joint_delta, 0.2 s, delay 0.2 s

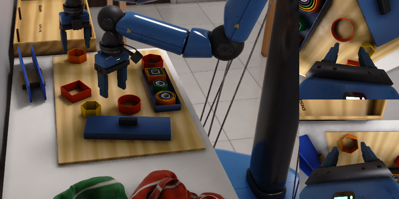R joints 6 20 78 0 -98 -106, 556 -266 794, 0 0 -100, -98 -18 0, 70. L joints -22 10 93 0 -104 -34, 468 61 801, 0 0 -100, 82 57 0, 61. Torso joints 673. Base. Camera 611 1307 1550, -17 -83 -53, -98 19 2

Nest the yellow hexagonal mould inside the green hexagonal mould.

R500499501500499500500 L557583375499544336500 B500500500
